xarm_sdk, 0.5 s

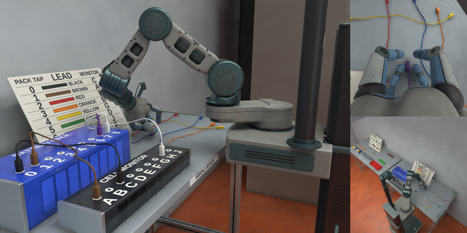R 518 11 46, -10 -76 -64, -66 53 -53, 38, tips 0 -28 157, 29 0 157, 0 29 158, -27 0 158. Base. Camera -119 1043 360, 45 -87 -23, -89 -46 -1
arm.set_servo_cartesian([517.7, 11.3, 46.3, -140.2, -33.5, -153.8])
arm.set_gripper_position(201)
arm.move_thumb(0.0, -28.3, 157.5)
arm.move_index(28.8, 0.0, 157.4)
arm.move_middle(0.0, 28.7, 157.7)
arm.move_ring(-27.5, 0.0, 158.0)
base.move(0.0, 0.0, 0.0)

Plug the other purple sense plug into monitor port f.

arm.set_servo_cartesian([517.6, 12.0, 39.6, -140.3, -33.4, -153.7])
arm.set_gripper_position(155)
arm.move_thumb(0.0, -24.9, 157.4)
arm.move_index(24.7, 0.0, 157.4)
arm.move_middle(0.0, 25.1, 157.5)
arm.move_ring(-24.9, 0.0, 157.2)
